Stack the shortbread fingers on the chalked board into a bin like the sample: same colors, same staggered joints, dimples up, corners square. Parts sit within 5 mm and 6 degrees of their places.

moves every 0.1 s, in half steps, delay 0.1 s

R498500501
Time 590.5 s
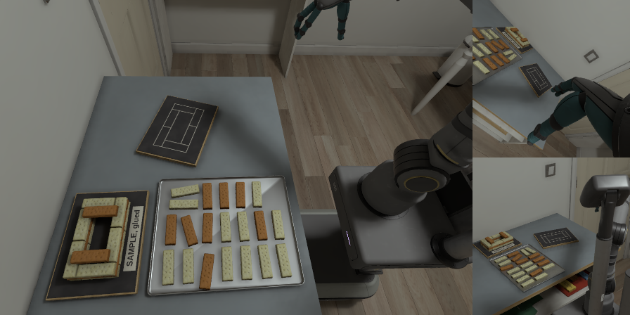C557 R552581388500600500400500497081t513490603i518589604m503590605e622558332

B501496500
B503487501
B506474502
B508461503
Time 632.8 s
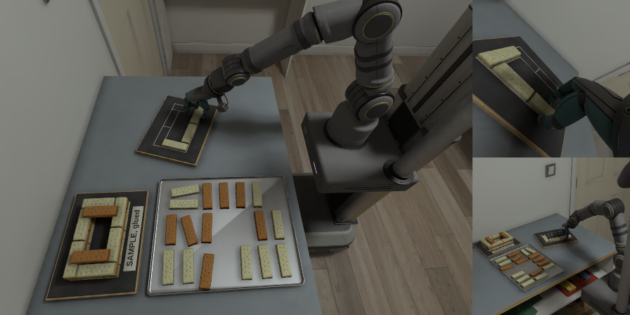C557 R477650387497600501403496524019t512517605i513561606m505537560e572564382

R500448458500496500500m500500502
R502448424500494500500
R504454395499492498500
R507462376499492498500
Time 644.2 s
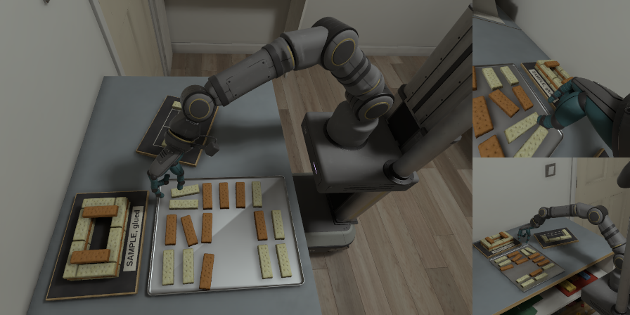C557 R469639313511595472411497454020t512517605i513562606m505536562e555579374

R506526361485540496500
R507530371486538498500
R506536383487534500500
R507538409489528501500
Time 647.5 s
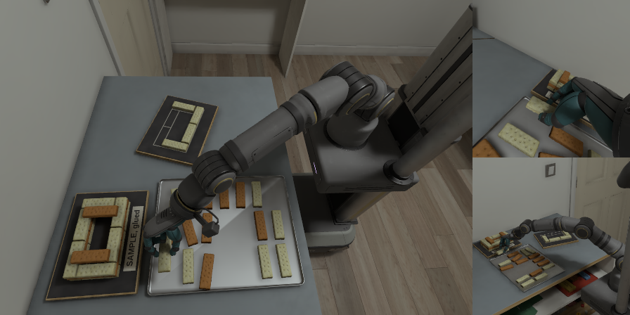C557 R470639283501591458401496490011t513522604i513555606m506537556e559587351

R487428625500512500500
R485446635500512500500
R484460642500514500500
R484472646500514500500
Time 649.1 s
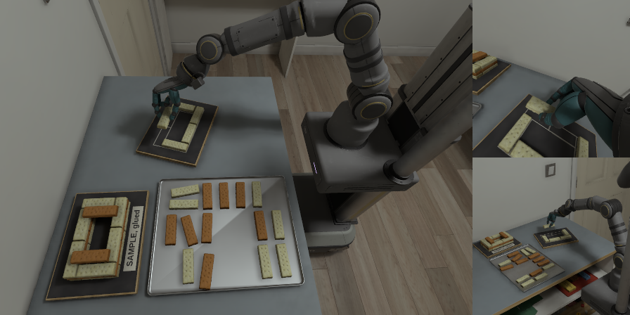C557 R459633371489591459402496519011t513522604i513555606m506537556e565568387

R491568586500508500500
R494564558500506500500
R497550532
hold
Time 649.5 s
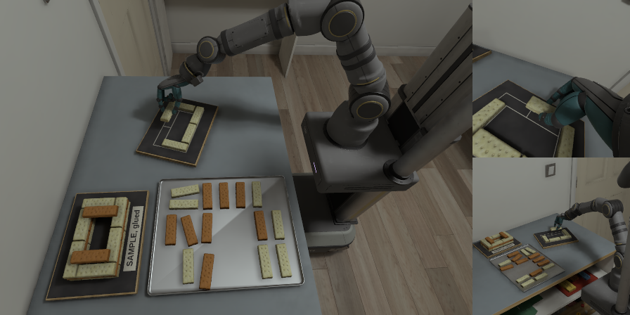C557 R457644385487591460403496523011t513522604i513555606m506537556e561572394

hold
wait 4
R500500500
R500504500
R500510500
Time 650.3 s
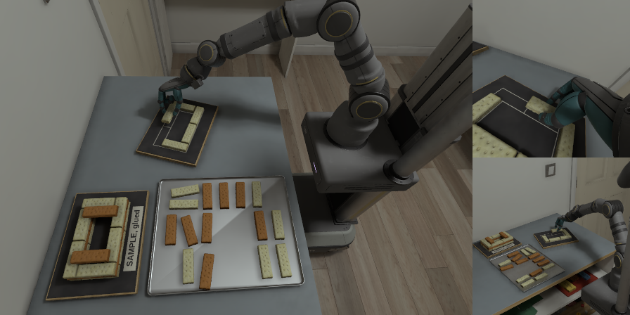C557 R457646386487591460403496523011t513522604i513555606m506537556e560573395

R500514500
R499514498
R500514500
R502512504
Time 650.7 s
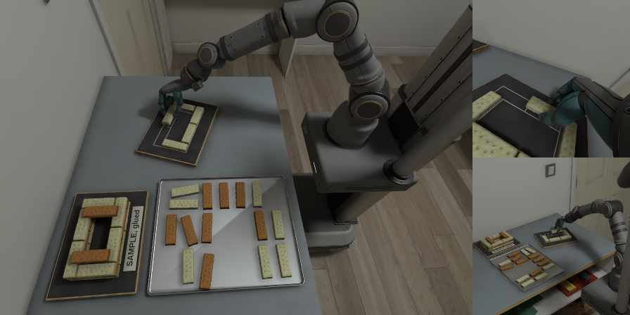C557 R457648385487591460403496523011t513522604i513555606m506537556e560574396

R503512505t500504499i500495498
R503510505t500502500i500498500
R501508502t500499500i500501500
Rt500499500i500501500
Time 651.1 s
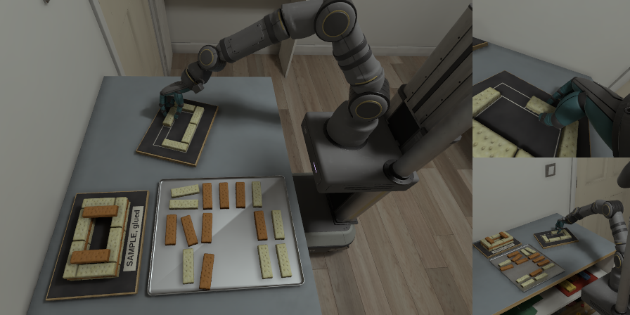C557 R457650386487591460403496523012t512521604i512555606m506537556e559574397

Rt500498500i500502500
Rt500498500i500502500
Rt500495500i500506500
Rm500500502
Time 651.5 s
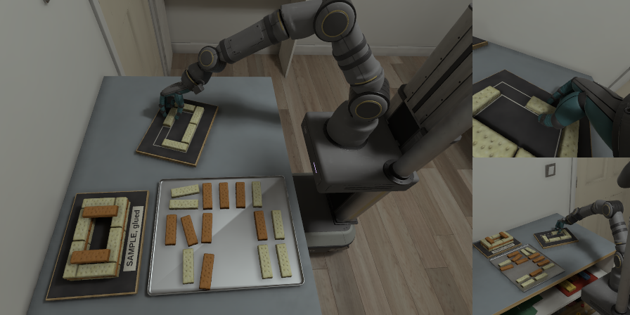C557 R457651386487591460403496523015t512519605i513557606m506537556e559575397

Rt500495500
Rm500500505
R500492500i500500499
R500478500
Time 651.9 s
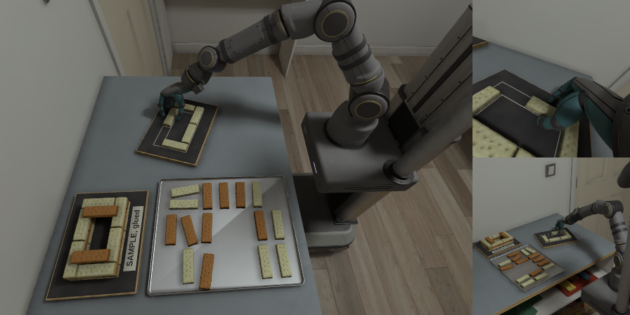C557 R457651386487591460403496523022t512515605i512562606m506536560e559575397

R501462488t501500500
R506448464504498498500t500503500
R514444434508494498500
R520448400512492497500
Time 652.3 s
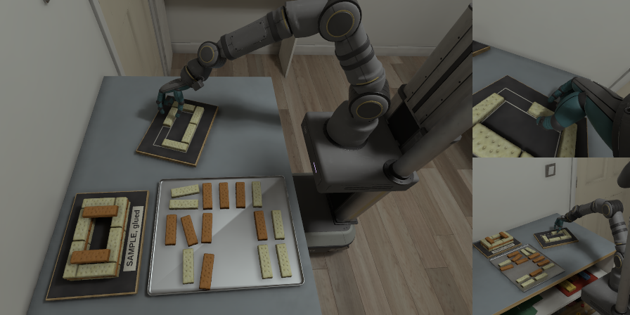C557 R458645383488591461403497523021t513515605i513562605m506537562e561573395

R527458377514490498500
R529468363514488498500
R531474358516488497500
R531482356516486497500
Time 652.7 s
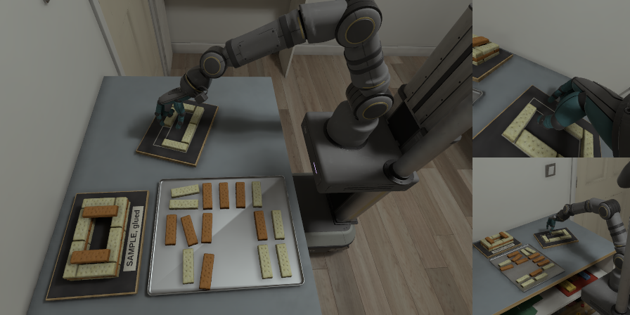C557 R462639364491594467402496517020t513517605i513562605m506537562e565569384

R532488353516486497500
R532492353516486497500
R532496353517488499500
R532500353517488499500
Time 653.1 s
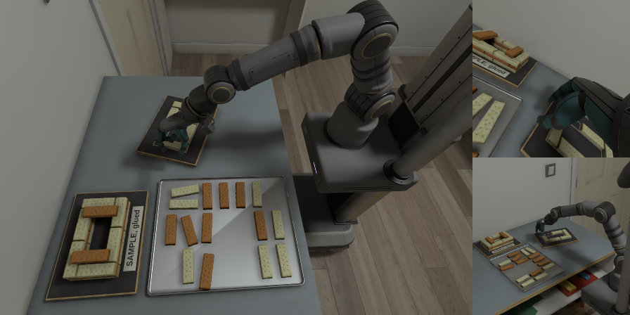C557 R467637341495597475400497509020t513517605i513562605m506537562e568568372

R532502353515488500500
R532506353515486500500
R532508355516486501500
R534514354516486501500
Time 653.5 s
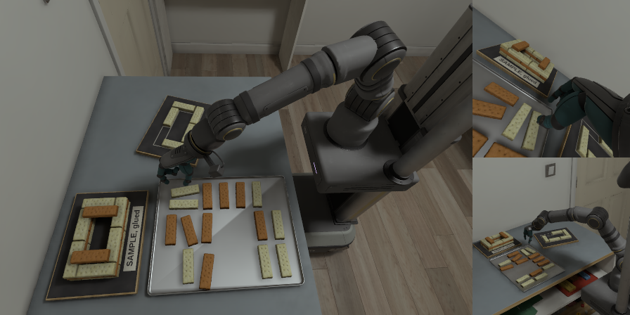C557 R473638318496599484400497502020t513517605i513562605m506537562e570572360

R532518355516488501500
R533524357516488501500
R532530364515488500500
R529536377513488500500
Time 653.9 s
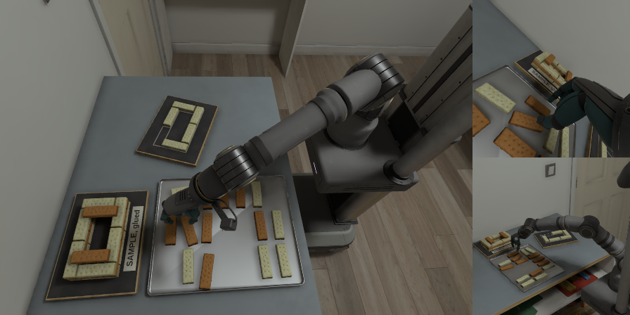C557 R478641295497600493400496495020t513517605i513562605m506537562e570580348

R524542399512490501500
R516544429
R510538456504496500500
R505524478
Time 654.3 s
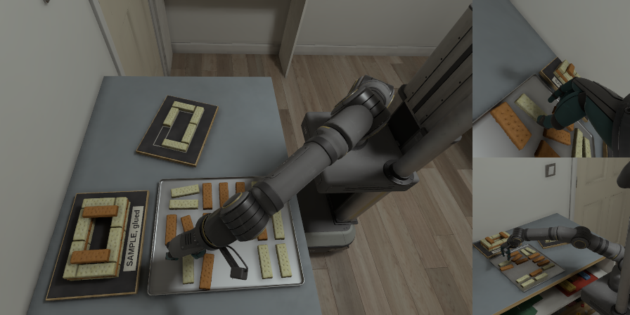C557 R482647280497600499401496490020t513517605i513562605m506537562e567592339

R503512492500498500500
hold
hold
hold
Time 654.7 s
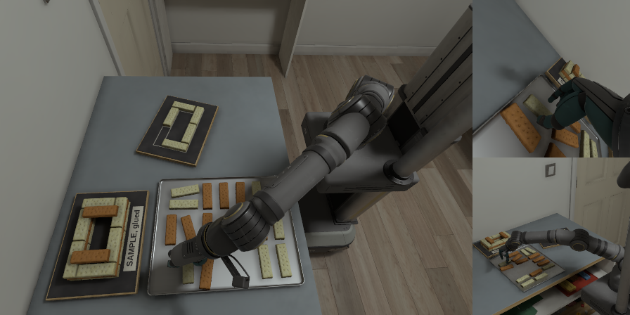C557 R482650278497600500401497489020t513517605i513562605m506537562e567596337

hold
R498502501
R498508501
R498512501
R498514501
R498514501
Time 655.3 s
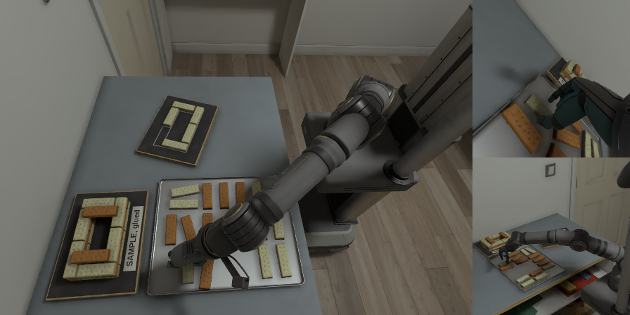C557 R482651278497600500401497489020t513517605i513562605m506537562e566596337

R499514503t500502500i500499500
R499512503t500505500i500496500
R501508502
Rt500505500i500496500
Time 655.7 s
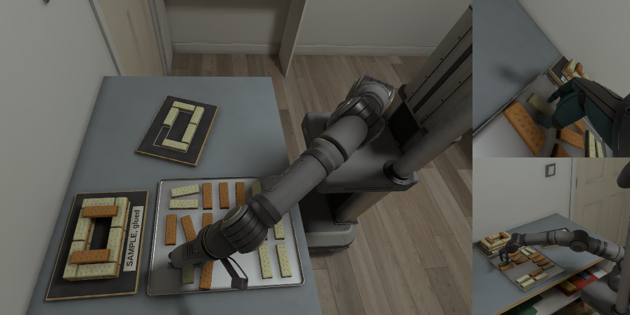C557 R482653277497600499401496489017t513519605i513561605m506537562e566597337

Rt500505500i500496500
Ri500496500
Rt500501500i500499500
Rt501505499i501495499m500500499
Rt501509497i502491497m500500497
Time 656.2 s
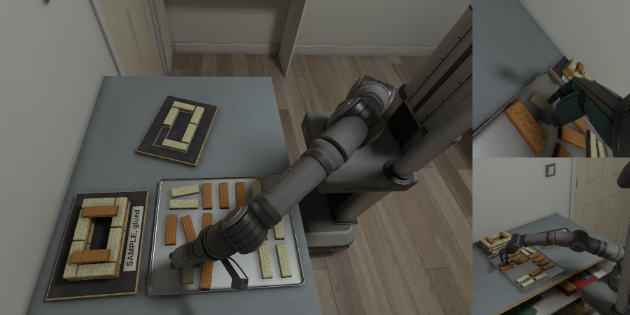C557 R482654277497600500401496489011t513523605i513557605m506537562e566597336

R499494503
R499480503t501510497i501490498m500500497
R497464512500502500500m500500497
R490448531500504500500
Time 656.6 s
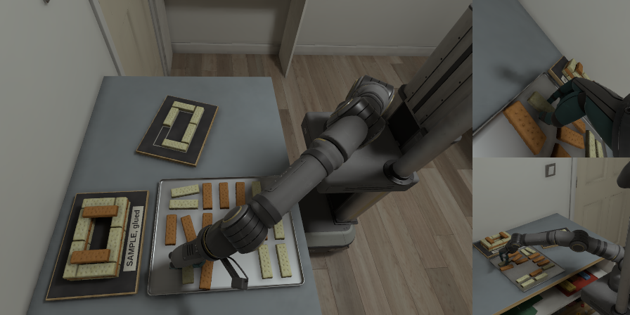C557 R482653278497600500401496489010t513524604i513556605m506537558e566597337

R482442557500506500500m500500497
R471442586500510500500
R464448609500512500500
R460456624500514500500m500500498
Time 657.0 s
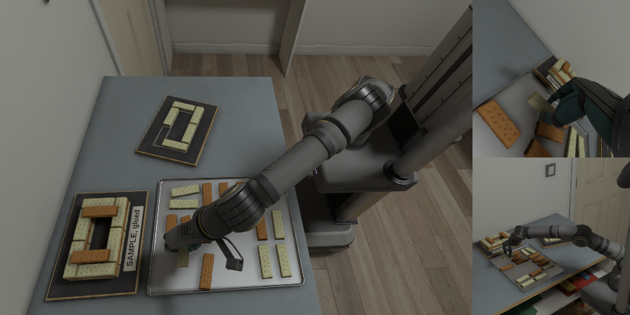C557 R479644286496600500400496492010t513524604i513556605m506537555e567591340

R459464631500514500500
R458472634500514500500
R457480636500514500500m500501499
R457486636502516499500
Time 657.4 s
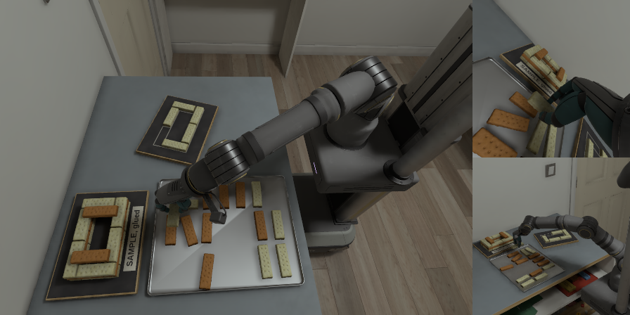C557 R472639307496600500400496500010t513524604i513556605m506537553e567582348

R457488636502516499500
R457492636500516500500
R455496637500514500500
R455502637500514500500
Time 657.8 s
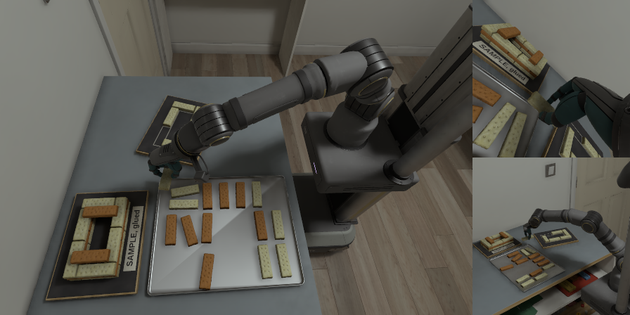C557 R465637328496600500400496509010t513524604i513556605m506538553e566577355

R457506636500514500500
R457512636500516500500
R459520631500516500500
R462528619500514500500
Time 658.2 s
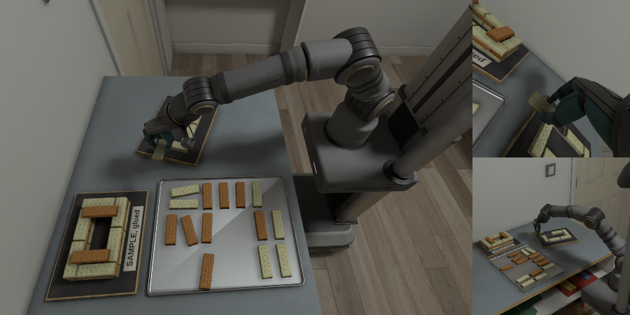C557 R458638350497600500401497517010t513524604i513556605m506538553e562576362

R468536598500510500500
R478540572500508500500
R486538546
R493526523
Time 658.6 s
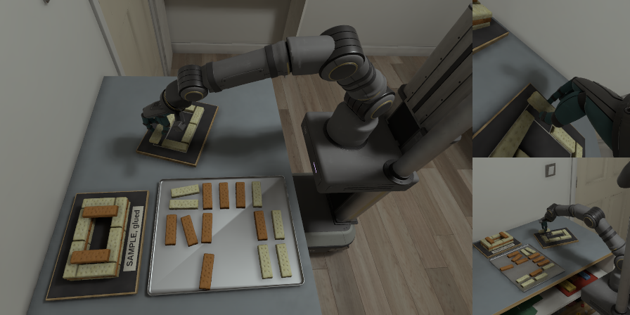C557 R453644365497600501403497522010t513524604i513556605m506538553e557579367

hold
hold
R501500502
hold
hold
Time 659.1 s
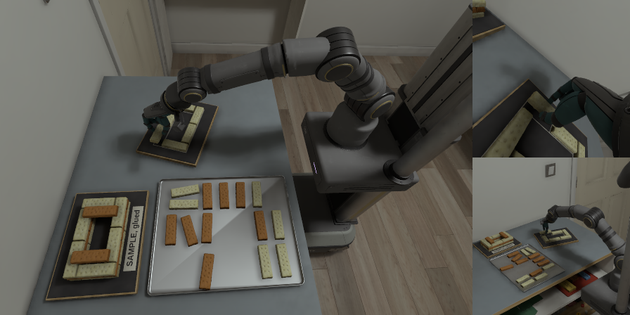C557 R452647367497600501403497523010t513524604i513556605m506538553e556580368

R500502500
R500508500
R501512502
R503514501
R503514503
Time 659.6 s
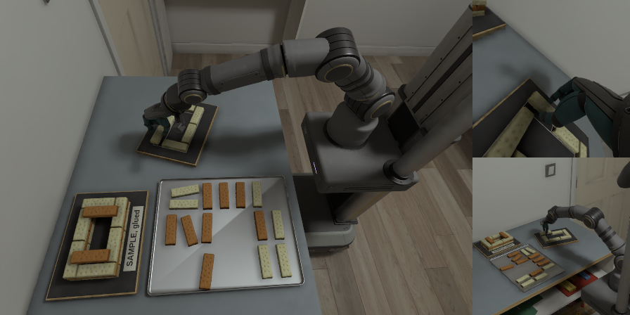C557 R453648367497600501403497523010t513524604i513556605m506538553e555580368

R506514504
R507514506t500508498i501491497
R504510505t500504499i500496499
R502506504t500499500i500501500
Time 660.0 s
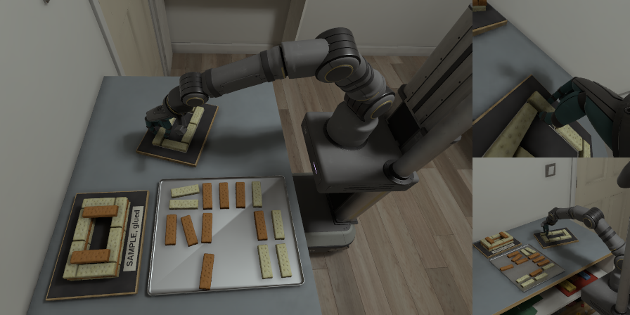C557 R453650367497600501403497523010t513524604i513556605m506538553e556580367

R501504502
Rt500498500i500502500
Rt500498500i500502500
Rt500496500i500504500
